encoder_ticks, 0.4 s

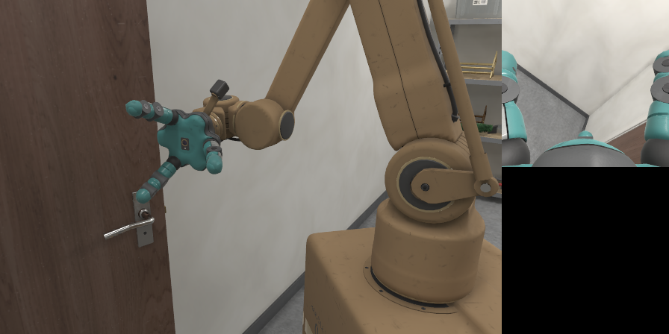R joints 44 22 153 86 105 -4, 416 -81 1273, 48 88 -7, 88 -48 5, 133, tips 0 -80 120, 70 40 120, -70 40 120. Torso joints 255. Camera 386 495 1453, -16 -93 -33, -99 17 -1
2548,2300,3786,3025,3246,2002,133,0,-80,120,70,40,120,-70,40,120,255

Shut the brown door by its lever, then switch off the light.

2552,2248,3691,2849,3203,1984,114,0,-66,119,57,33,119,-57,33,119,255
